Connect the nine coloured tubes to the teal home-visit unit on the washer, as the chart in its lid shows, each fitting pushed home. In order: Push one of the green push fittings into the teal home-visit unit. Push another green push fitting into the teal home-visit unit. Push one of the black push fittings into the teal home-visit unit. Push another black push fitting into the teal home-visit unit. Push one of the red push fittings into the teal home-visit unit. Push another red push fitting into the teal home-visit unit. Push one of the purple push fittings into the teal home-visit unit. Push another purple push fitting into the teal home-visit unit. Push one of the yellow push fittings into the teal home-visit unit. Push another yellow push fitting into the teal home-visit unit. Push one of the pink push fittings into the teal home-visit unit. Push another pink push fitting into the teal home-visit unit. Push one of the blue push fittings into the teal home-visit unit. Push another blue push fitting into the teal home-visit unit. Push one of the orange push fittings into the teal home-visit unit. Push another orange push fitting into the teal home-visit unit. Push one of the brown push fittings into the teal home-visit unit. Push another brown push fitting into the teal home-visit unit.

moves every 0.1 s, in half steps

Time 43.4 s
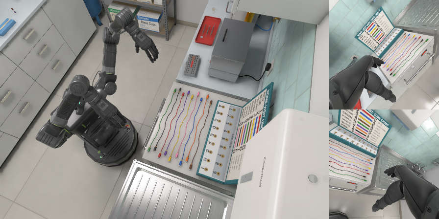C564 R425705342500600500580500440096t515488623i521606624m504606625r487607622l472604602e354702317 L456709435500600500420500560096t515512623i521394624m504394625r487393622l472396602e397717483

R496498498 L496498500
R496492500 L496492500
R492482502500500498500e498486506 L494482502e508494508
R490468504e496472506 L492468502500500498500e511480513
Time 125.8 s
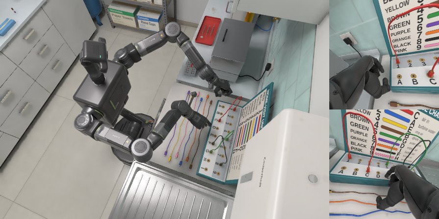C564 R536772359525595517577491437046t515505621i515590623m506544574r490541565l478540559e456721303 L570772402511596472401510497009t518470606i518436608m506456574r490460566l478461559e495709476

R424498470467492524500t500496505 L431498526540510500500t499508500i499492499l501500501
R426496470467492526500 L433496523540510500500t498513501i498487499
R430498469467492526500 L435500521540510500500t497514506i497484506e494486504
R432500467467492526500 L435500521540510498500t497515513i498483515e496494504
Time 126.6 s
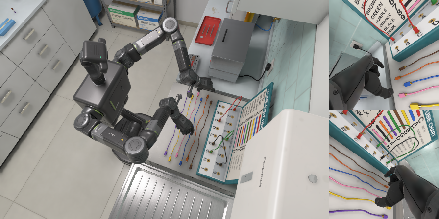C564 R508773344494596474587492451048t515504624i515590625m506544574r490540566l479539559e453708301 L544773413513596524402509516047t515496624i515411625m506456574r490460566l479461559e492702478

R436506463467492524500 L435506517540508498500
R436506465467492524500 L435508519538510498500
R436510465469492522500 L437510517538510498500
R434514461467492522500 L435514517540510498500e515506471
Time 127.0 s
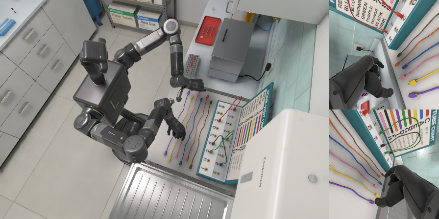C564 R495775336482586452591495458048t515504624i515590625m506544574r490540566l479539559e453705301 L532774418517586548403506524048t515496624i515410625m506456574r490460566l479461559e493701474

R432520461467492524500 L433520517540508498500e518514469
R430526461467492524500 L431526518538508500500
R432536461469492522500 L433538519538508498500
R436546463471494521500 L437548517538508498500
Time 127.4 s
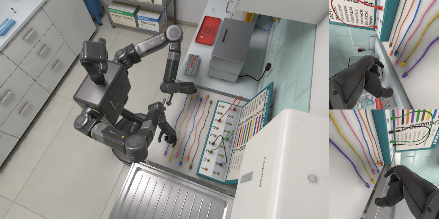C564 R481780327473569433593501464048t515504624i515590625m506544574r490540566l479539559e454706302 L519781423522570568405500531048t515496624i515410625m506456574r490460566l479461559e497704466

R450554470475494519500 L451556513534508498500
R465556480481496515500 L466556508526506501500
R479550489486498509500 L480548505516504499500e512532451
R490538497492498504500e511532513 L488536503508502500500e506524466
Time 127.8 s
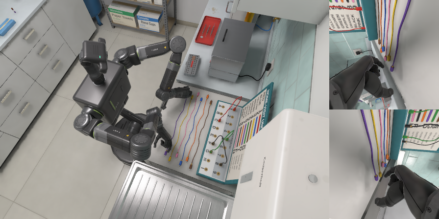C564 R475790323469558424594505466048t515504624i515590625m506544574r490540566l479539559e457713306 L513791425525558577406495534048t515496624i515410625m506456574r490460566l479461559e501712455

R496520500 L496520500504500500500e503516482
hold
hold
hold
R502498496 L496510496500502500500
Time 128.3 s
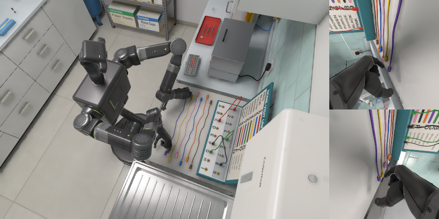C564 R474792324470557424594505466048t515504624i515590625m506544574r490540566l479539559e457715307 L513793425525557578406495534048t515496624i515410625m506456574r490460566l479461559e502714452

R504500494500498500500 L496522494
R504510494 L498526496500502500500
R500520498 L498518498
R498522500 L490510503
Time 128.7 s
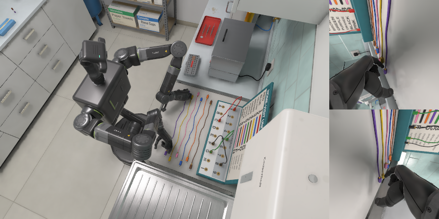C564 R475795323470557423594505467048t515504624i515590625m506544574r490540566l479539559e457716307 L513797424526558578406494535048t515496624i515410625m506456574r490460566l479461559e502717451

R496518502 L482502507
R488510503 L478498507
R480504505 L478498507
R476498507 L478498507
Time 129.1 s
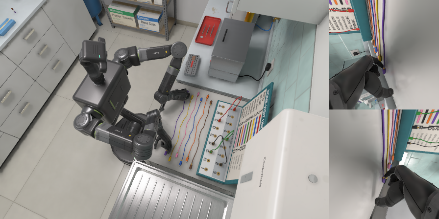C564 R474797323470557423594505467048t515504624i515590625m506544574r490540566l479539559e458719307 L509798426526558577406495535048t515496624i515410625m506456574r490460566l479461559e502719451

R476498507 L478498507
R476498507 L478498507e502500496
R476498507 L480496507
R486494503 L488494503
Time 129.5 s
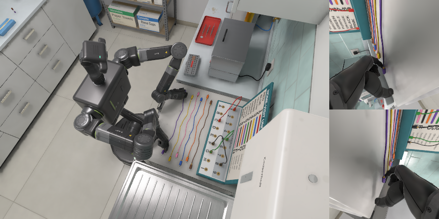C564 R469797325470557423594505467048t515504624i515590625m506544574r490540566l479539559e458720308 L505798427526558578407495535048t515496624i515410625m506456574r490460566l479461559e503719451

R498490498t500501499i500497496 L498490498t500499499i500503496
R506494496502506502500t500504495i500496496 L506492496500494502500t500496496i500503497
R506498494502510504500t501509500i501492501m500500499r500500499l500500499 L508496498500488504500t500490500i500508501m500500499r500500499l500500499
R505500490502512504500t500499499i500499498m499500500r500500501l501500500 L510500501502488506500t500500499i500500497m500500501r500500499l500500501
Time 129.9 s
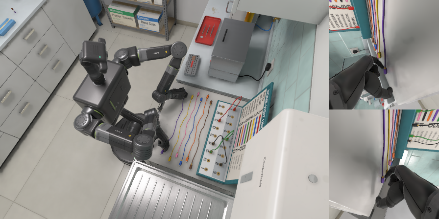C564 R470796325467557425593507464041t515508622i515585622m506544574r490540566l479539559e458719307 L506797427522558579405493531041t515492622i515415623m506456574r490460566l479461559e502719451

R503502488502510504500t500501495i500498492r500500501l500500501 L510502503502490504500t500499494i500502492r500500501l500500501
R503504488502508504500t500500492i500500492m500500501l500500501 L510504505502490504500m500500501r500500501
R503504486502508504500t500504490i500496490 L508504506500490504500t500496490i500504490
R503502488502510504500t500504492i500496493 L508502504500490504500t500496492i500504493
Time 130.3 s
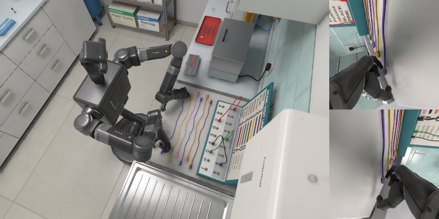C564 R471797322460557428590510458037t515510615i515581613m506544574r490540567l479539560e457720305 L508798428514558581404490524037t515489615i515418613m506456575r490460566l479461560e502719453

R505500490500510502500t501507492i501496495 L508498502500490502500t501494492i501506494
R506498494500508502500i501496498 L508498500502490502500
R506498496502508504500t501506497i501493499 L508496498502490504500t501494497i501506499
R506496496502508504500t500505499 L508496498500492504500t501492499i501505500
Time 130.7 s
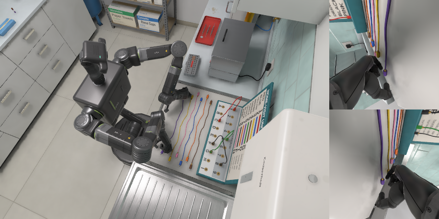C564 R472798321454557431587513453026t516518607i516575608m506544575r490540567l479539560e457720304 L510798428507557582402487517027t516483607i516425607m506456575r490460566l479461560e502719453

R506496494502506502500t501507500i501495500 L508496498500494502500i501505500
R506498494t501509500i500495500 L508498500t501492500i500505500
R506498496i500495500 L506498498t501494500i500505500
Rt500503499i500498499r500500499 L502498500500500500500i500505500
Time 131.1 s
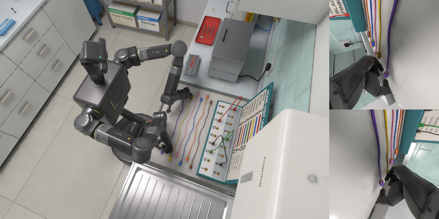C564 R473797320452557433586514450014t517527607i517568608m506544575r490540567l479539560e456720303 L512798428504557582402486514014t517473607i517432608m506456575r490460566l479461560e502719453

Rt500502498i501492497m500500498r500500498l500500498 Lt500500499i501507498m500500498r500500498l500500499
Rt500497500i500498500m500500499r500500499l501500500 Lt499503500i500501500m499500500r500500499
Rt500499500 Lt500501500i500501500
Rt501508498i501493498m500500499r500500499l500500499 Lt501492497i501507497m500500499r500500499l500500499
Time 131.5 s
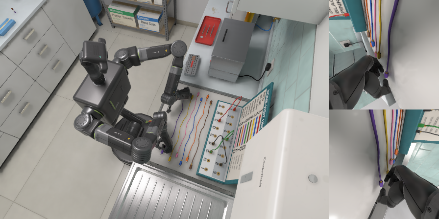C564 R474797320452557433586514450012t517527606i518565607m506544573r490540565l479539559e456720303 L512798428504557582402486514013t517473606i518436607m506456574r490460565l478461559e502719453

R500502498500498500500t500501500i500499500m500500501r500500501l500499500 L500500498500502500500t500499500i500501500m501500500r500500501l501500500
R502508496500494500500t500499501i499502501r500500501l500500501 L502504498500504500500t500500501i499497501m500500501
R502512494500494500500i499505502l500500501 L500508498500506500500i499495502l500500501
R500512496 L498510500
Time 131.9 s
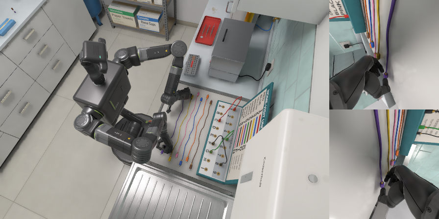C564 R474799319454557432587514453010t517529606i518564608m506543574r490540566l479539560e457720303 L512799428506557582402486517010t517471606i518435607m506456574r490460566l479461559e502720453

R498510498 L498508500
hold
hold
hold
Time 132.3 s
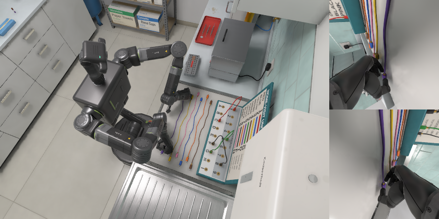C564 R474800319454557432587514453011t517529606i517565608m506544574r490540566l478539560e457721304 L512800428507557582402486517010t517471607i518435607m506456574r490460566l478461560e502720453

Rt500505500i500495500 Lt500495500i500504501
hold
Ri500495500 Li500505501
Ri501495500 Lt500498500i501506500
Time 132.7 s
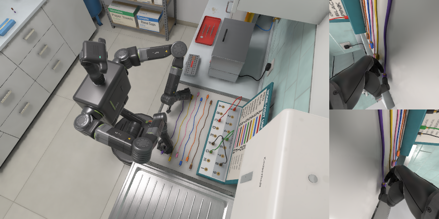C564 R475800319454557432587513453004t517533606i518562608m506543574r490540566l478539560e457721304 L513800428507557582402487517004t517466607i518438609m506457574r490460566l478461560e502720453

Rt500501500i501495500
Rt500502500i501494500 Lt500499500i501506499
Rt500501500i500499499 Lt501498498i501505497m500500499r500500499
Rt501507496i501492495m500500499r500500499l500500499 Lt502489493i503513492m500500497r500500497l501500498
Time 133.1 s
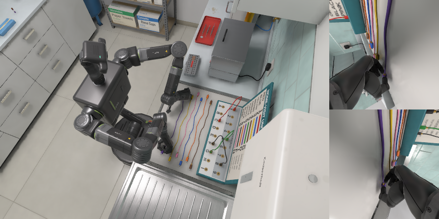C564 R474800319454557432587513453002t517534607i518559608m506543574r490540566l478539560e457721304 L513800428507557582402487517002t518466606i518441608m506457574r490460566l478461560e502720453

Rt502516490i503484489m500500497r500500497l501500497 Lt503480487i505519486m500500497
Rt503522485i505478484 Lt502478485i504521485m500500497r500500497l501500497
R498500500m500500497r500500497l501501497 L496502498t502477485i504522485m500500497r500500497
R498498500t503523485i505477484m500500497r500500497 L496498500m500500497r500500497l501500498
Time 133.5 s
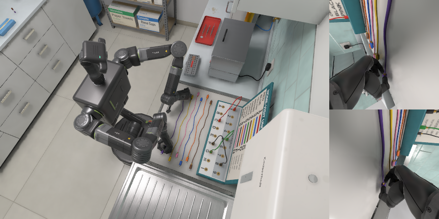C564 R474800319454557432587514453001t518535607i518559608m506544570r490540562l479540556e457721304 L513800428507557582402486517001t518465607i518442608m506456569r490460562l479461556e502720453

R498496500498500496500m500500497r500500497l500500498 L496496500500500496500m500500497r500500497l500500498
R496494500493500486500i505478484m500500497r500500497l500500498 L496496500497500486500t502477484m500500497r500500497l500500498e502496492
R496496500491500482500t502523483m500500497r500500497l500500498 L496496500497500480500t502479485i505520486m500500497l500500498
R496498500491500482500t501522485i505480486m500500497r500501497l500501498 L498496500497500480500t501482488i504517489m500500497r500499497l500499498
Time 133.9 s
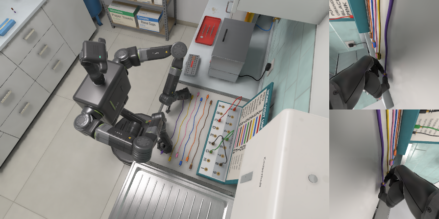C564 R474799319459558429588504453001t520534607i518557608m506544566r490540559l479540553e457721305 L512799428512558581402496518001t519465607i518442608m506456565r490460559l479461554e502720452

R498498500493500488500t500518488i504484489m500500497r500501497l500501498 L496498500497500486500t500486491i503514492m500500497l500499498
R498498500t499513491i503487492m500500497r500501497l500501498 Lt500490493i502511494l500499498
Rt499511493i502489494l500501498 Lm500499498r499499499
Rm500501498r499501499 Ll500499499
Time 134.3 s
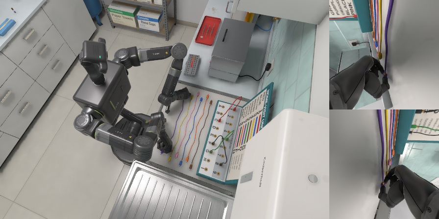C564 R474799319461558428588500453001t519534607i518557608m506544563r490541556l478541551e458721306 L512799428514558580402500518002t518466606i518442608m506456562r490459556l478459551e503721451

Rt499511493r499502500
Li502510494m500499500r500498499
R498500500t499508495i502492495 L498498498t500492496i502508496
R498504500t499506496i501494496 L498504498t499494497i501506497
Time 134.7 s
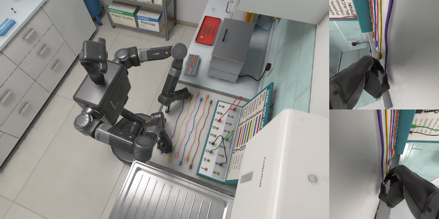C564 R474800319461557428588500453002t518534606i518557608m506545562r490543556l478542551e458722306 L512800428514558580402500518002t518466606i519442608m506455562r490457556l478458551e503721451

R498510498t499505497i501495497 L498510500t499495498i501505498
R498514498t499504498i501496498 L498512500t500496498i501504498
R498514498i501495498 L500512500i501504498
R498512498 L500514500
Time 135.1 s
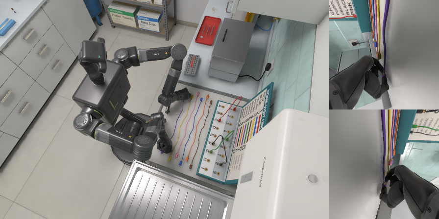C564 R474800319462557428588499452002t516535605i518558608m506545562r490543556l478542551e458722306 L512800428515558580402501517002t516466606i519442608m506455562r490457556l478458551e503722450

R500514498t502504499
L500514500
Li501505498
hold
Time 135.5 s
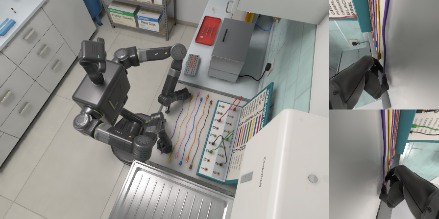C564 R474801319462558428588499452002t516534606i518558607m506545562r490543556l478542551e458723307 L512801428515558580402501517002t516466606i518442607m506455562r490457556l478458551e503722450

R500514500
Ri501494498m500500501l500500501 Li501506498m500500501r500500501
Rt503512494i503487493m500500503r500500502l501499502 Lt502488494i502512494m500501503r500501502l501500502
Rt504520488i504480487 Lt503480488i504519487
Rt505524485i506477484m500500501r500500501l501500500 Lt504476485i505523484m500500501l500500501
Rm500500499r500500499l500501499 Lm500500499r500499499l500500499
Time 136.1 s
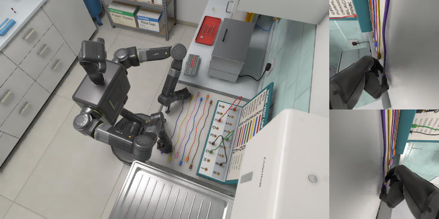C564 R474801319462558428588499452002t516535606i518558607m506545565r490543558l479541552e458723307 L512801428515558580402501517002t516465606i518442607m506456565r490458558l478459553e503722450

R500508500t505524484 L500508498
R500502500r500501498 L500502498t504476484m500500499
R502488498504500500500i506477483m500500499 L502488498498500502500i505523483
R506474496508500496500 L506474496492498502500
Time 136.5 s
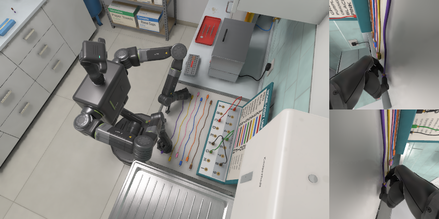C564 R475800319462558429588500452002t517535606i518558608m506545563r490543556l478542551e458722306 L513800428514559580402500518002t517466606i519443608m506455564r490457557l478459551e503722451

R512454493515502487500i505478483 L512454493480498501500i505522483m500499499r500500499
R514444491525506479500t502520487i504481487m500501499l500500499 L513444489468496500500t503480487i504519487m500499498l500499499e487450561
R517438489531506474500t501516490i503485490m500501498r500501498l500501498e461442446 L517438487460496500500t503484490i503515490m500499498r499499498l500499498
R521442487531506474500t501512493i502489493l500501499e457436448 L519442483460496502500t502488493i502511493
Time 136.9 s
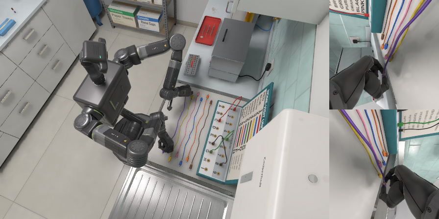C564 R478791318468573440586496450002t517535606i519557608m506545562r490544555l478542550e452712297 L516791425512573567401503515002t517466607i518443608m506454562r490457555l478458550e500713462

R525446487531506474500r500500499e453446450 L523446479460496502500e486480541
R527450487533506474500m500500501r500500501l500499501 L527448477460494500500m500501501l500500501
R529454485533506474500 L529452477458496500500
R531456484533506474500 L527454475458496500500r500500501
